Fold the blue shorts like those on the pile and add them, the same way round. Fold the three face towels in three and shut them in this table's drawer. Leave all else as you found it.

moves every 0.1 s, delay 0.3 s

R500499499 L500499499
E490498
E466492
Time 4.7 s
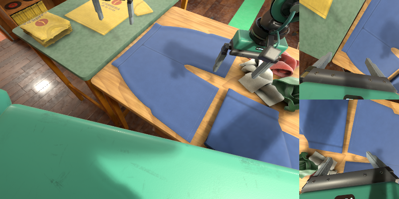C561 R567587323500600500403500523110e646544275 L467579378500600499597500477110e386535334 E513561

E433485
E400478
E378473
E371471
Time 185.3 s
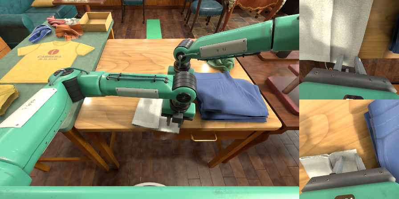C550 R532626370501600501598500480036e602530322 L524627320500600500598500482035e432581331 E500550

R500500499 L499500499
R500502499 L499502499
R499503499 L499503499
R499503499500500500497 L499503500
R499503499500500500496 L499502500
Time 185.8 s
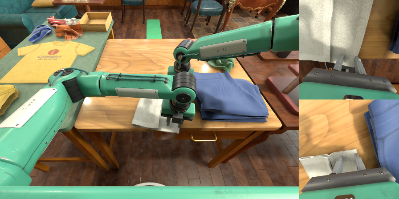C550 R532627370500600501598500480036e602531322 L523628320500600500598500482035e432581331 E500550

L500502499
R500502499500500500503 L500503499
hold
R500503499
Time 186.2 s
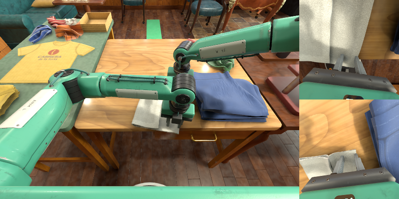C550 R532627370500600501598500480032e601531323 L524629320500600500598500483035e432582331 E500550

hold
hold
R500502499499500499493 L499502499500500500493
R499502499 L498502500
R498503499500500500490 L497502500500500500494
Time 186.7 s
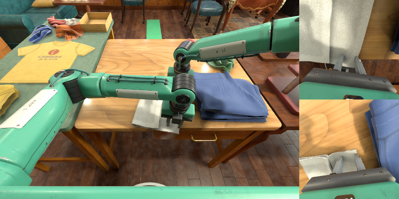C550 R532627370500600501598500480035e602531323 L524629320500600500598500483034e432582331 E500550

R497502499 L497502500
R498503499500500500495 L497503500500500500494
R497503499 L496502500
R497503499500499499493 L496502500499500500494
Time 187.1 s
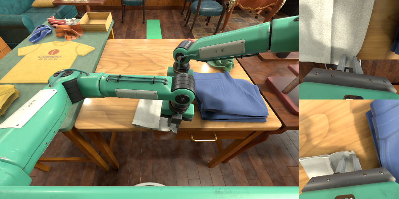C550 R531627370500600501598500480017e601532323 L523629320500600500598500482017e431582331 E500550

R497502500 L496503500
R498502500500500500496 L496503500500500501496
R497503500 L496502500
R497502499 L496502500
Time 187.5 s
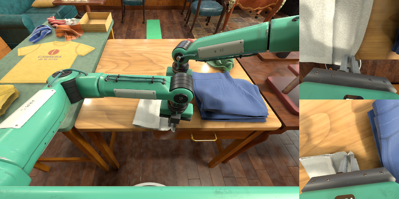C550 R531627370501600500598500481010e600532323 L522629320501600500598499482011e430582331 E500550

R496502500
L496502500
L496503500
R498502499
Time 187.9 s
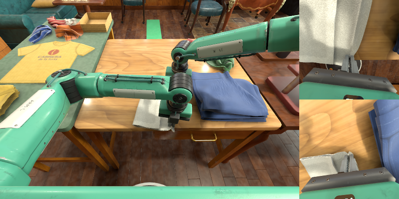C550 R530627371500600500598500480005e600532324 L521629321500600500598500482005e430582331 E500550

L498502499
hold
R499503499
hold
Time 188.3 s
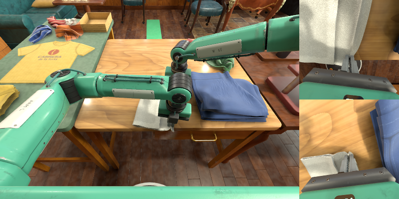C550 R529627371500600500598500481005e599532324 L521629321500600500598500482005e429582331 E500550

hold
R499500499 L498500499
R498497499 L497497499
R497493500 L496492500
R496488500 L496488500
R496486499 L496487499
R495487499 L495488499
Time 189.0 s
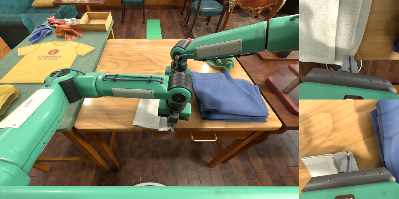C550 R529625370500600500598500481005e599531323 L520626321499600500598500482005e429581330 E500550

R493488501 L493489500
R491489502 L492489501
R490491501 L490491501
R489493501 L489493500
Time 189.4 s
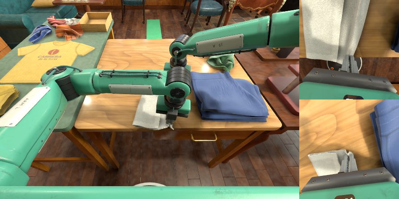C550 R527621371500600500598500481005e598529323 L518622321500600500598500482005e427578331 E500550

R488494501 L489494500
R488495501 L489495501
R488496502 L488497501
R487497502 L488498501
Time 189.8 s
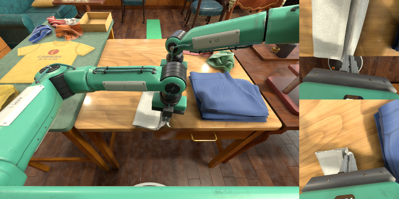C550 R522618371500600500598500480005e595528324 L513619322500600500598500482005e423577331 E500550

R487499501 L488499501
R488501501 L489500501
R489503502 L489502501
R489504502 L490505501
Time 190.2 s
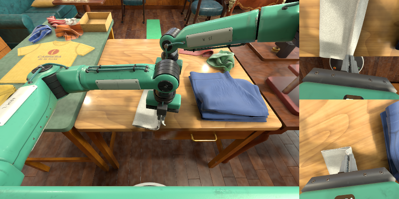C550 R517617372500600500598500481005e591528325 L509618322500600500598500482005e418577330 E500550

R489506501 L491507500
R491507500 L492507500
R493506500 L494506500
R495504500 L496504500
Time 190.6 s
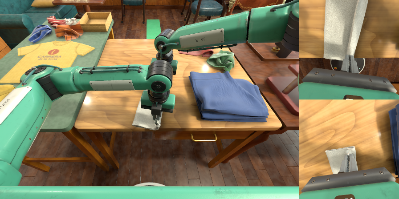C550 R513619373500600500598500481005e586530327 L505620323500600500598500482005e414578329 E500550

R497502500 L498502500
hold
hold
hold
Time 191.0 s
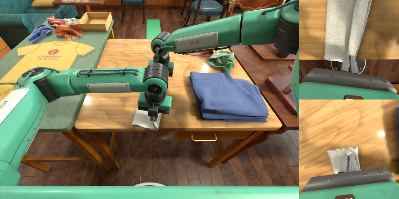C550 R510621374500600500598500481005e584531328 L503622324500600500598500482005e412579328 E500550

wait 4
R498498500 L498498499500500499500
R496496501500500500521 L495496500500500499522
R491496501 L490496501
R487498501501500500507 L487498502
R485500501 L485500502
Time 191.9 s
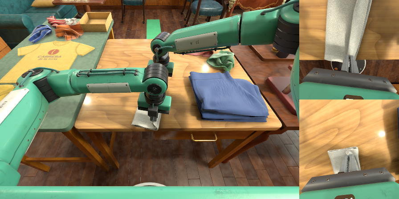C550 R510621374500600500598500481009e583531328 L502622324500600500598500482006e410579328 E500550

R485501502 L485501502
R486501502 L486501502
R486502502e482503504 L486502502
R486501502e483502503 L486502501
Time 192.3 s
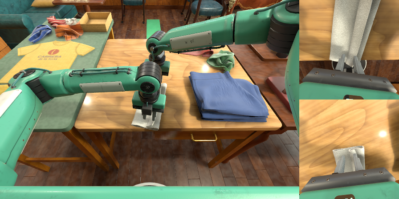C550 R504621375500600501598500480027e578532330 L496622325500600500598500482027e404579326 E500550

R485501502500500500500e484505503 L486502501
R486501502e485509504 L486501502
R486500501e486507503 L486500502500500500503
R488496501 L487496502500500500503
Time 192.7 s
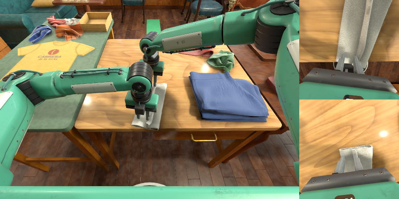C550 R498622376500600501598500480027e572533331 L490623326500600500598500482027e398579323 E500550

R489492501500500500503 L489492501
R493488501 L492488500
R495486500 L495486500
R497484500 L497485500e498489501
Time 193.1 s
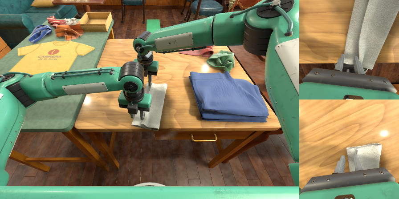C550 R493621377500600500598500480027e567534331 L485622327501600500598499482030e393578321 E500550

R498485500 L498485500500500500503
R499487499 L499487499
R499491499500500500503 L500491499
R500495499 L500495499
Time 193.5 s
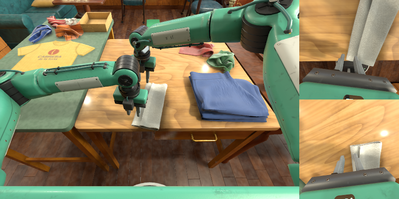C550 R490615378500600500598500480030e566531331 L482616327501600500598499482033e391574321 E500550

hold
hold
hold
hold
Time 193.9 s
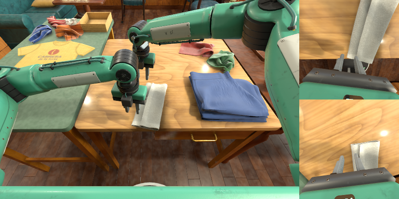C550 R490612378500600500598500480033e566530330 L482614327501600500598499482033e391573321 E500550

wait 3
R502499499 L502499499
hold
hold
L501500500
R500499499
R500498499 L500499499
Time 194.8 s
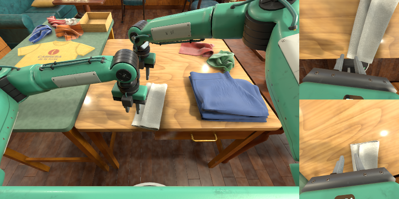C550 R490612378500600500598500480033e566530330 L483614327501600500598499482033e391573321 E500550

R501495499500497500500 L500495499500498500500
R503491499500493500500 L498490500500496501500
R507485500500488500500 L493484501500494501500
R511481501500485500503 L487479503501493500503
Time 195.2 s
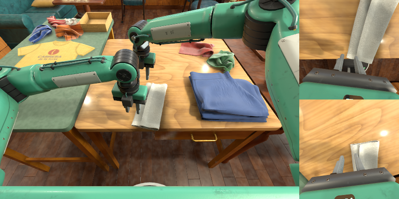C550 R490611378501600500599499484033e566530330 L482613327501600500599499484033e391572321 E500550

R516479501500484500500 L481477506501493500500e483476493
R519479502500484501500 L478477507500492500500e480471491
R519481502500484501500 L479479507500492500500e482479490
R518484501500484500500 L481482506500494500500
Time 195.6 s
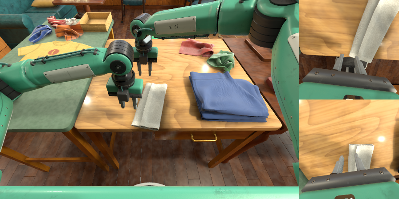C550 R496603378501600500600499506036e571527329 L476604330500600501600500494036e387566320 E500550

R515488501500484500500 L483486505500495500500
R513492500500484500500 L486491504500495501500
R514493501500484500500 L488491504500495501500
R515492501500483500500 L487491505500495500500
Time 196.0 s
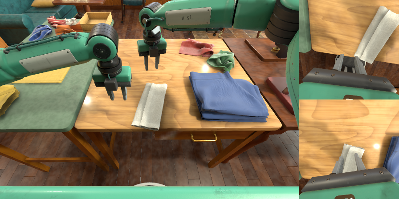C550 R502598379500600501596500526036e578525328 L468598332500600500600500503036e379560315 E500550

R517492501500484500500 L485491505500495500500
R517492501500484500503 L484491506500496500503
R519493501500484500500 L482491506500496500500
R520493501499484500500 L481492507500495500500
